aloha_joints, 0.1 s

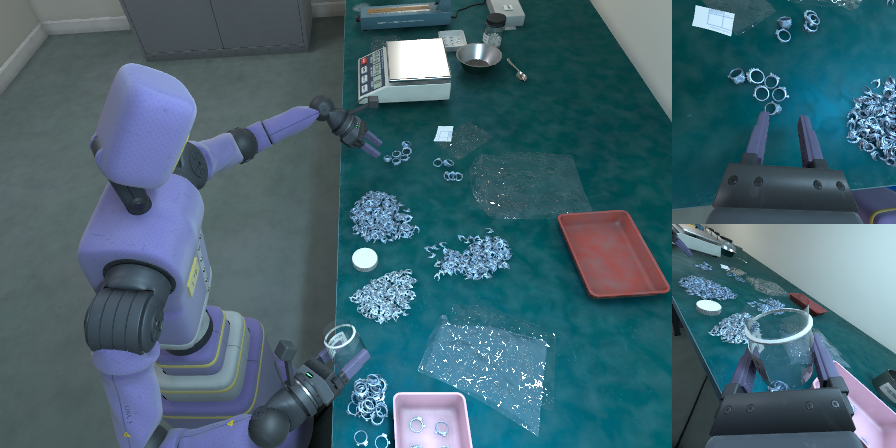R joints -2 31 9 121 -82 40 -88, 388 -140 124, 71 71 0, 61 -61 50, 57. L joints 25 56 9 67 76 -59 143, 446 454 55, 73 -10 -68, -14 -99 -1, 33. Torso joints 246. Camera 434 -489 881, -8 64 -77, 100 3 -8
[0.438, 0.980, 0.152, 1.176, 1.320, -1.031, 2.488, 0.49, -0.038, 0.537, 0.148, 2.118, -1.429, 0.696, -1.539, 0.84, 0.246]

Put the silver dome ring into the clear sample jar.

[0.465, 0.957, 0.166, 1.090, 1.329, -0.984, 2.434, 0.49, -0.038, 0.537, 0.149, 2.117, -1.427, 0.696, -1.540, 0.70, 0.247]
